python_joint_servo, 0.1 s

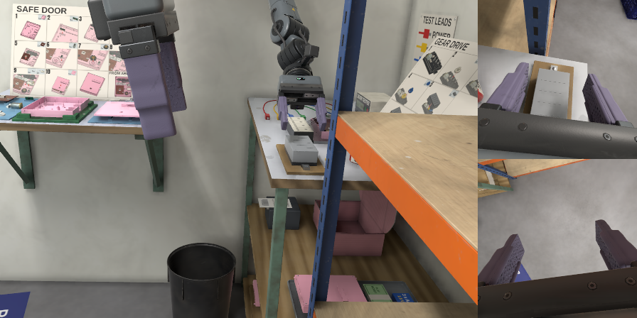R joints 30 80 -43 104 -67 -11 -94, 420 -477 1026, 20 6 -98, 34 -94 1, 94. L joints 56 41 -111 87 4 8 -125, 469 64 891, 30 -77 -56, -93 -36 0, 72. Torso joints 576. Base. Camera 625 -873 1136, -29 90 -34, 95 32 5
right.servo_j([0.517, 1.403, -0.751, 1.812, -1.174, -0.199, -1.636])
right.gripper.move(0.094)
left.servo_j([0.983, 0.714, -1.945, 1.520, 0.065, 0.133, -2.173])
left.gripper.move(0.072)
torso.move(0.576)
base.move(0.000, 0.000, 0.000)

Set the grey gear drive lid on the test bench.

right.servo_j([0.516, 1.403, -0.751, 1.811, -1.172, -0.199, -1.637])
left.servo_j([0.969, 0.698, -1.967, 1.475, 0.096, 0.158, -2.173])
